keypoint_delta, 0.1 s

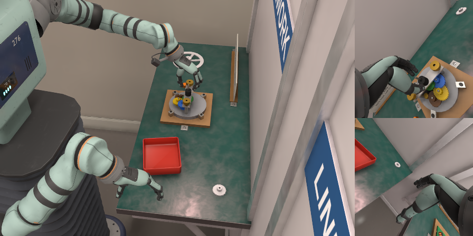R -90 765 512, 0 100 0, 100 0 3, 81, tips 13 -10 103, 18 89 104, 3 90 105. L 44 815 1000, 0 100 0, -96 0 27, 34, tips 13 -16 105, 20 -62 105, 5 -62 106. Base. Camera 928, 0 70 72, 100 -1 0

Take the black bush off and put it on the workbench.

R500500500500500501500500501t500500500i500500500m500500500 L500515500500500500500500500t500500500i500500500m500500500 B500500500
